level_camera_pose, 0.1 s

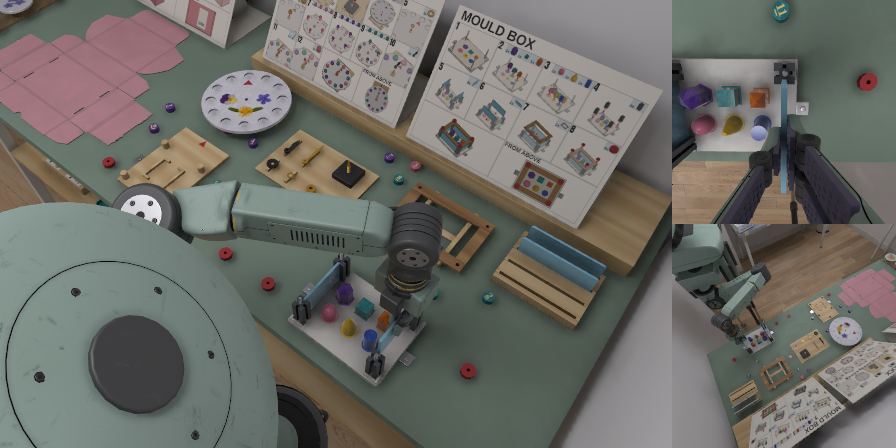R 103 862 423, 0 100 0, 78 0 -63, 4. Base. Camera 987, 0 81 58, 100 0 0
R526716356500600500578500437004 B500500500

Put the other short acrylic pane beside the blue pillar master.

R526717356500600500578500437000
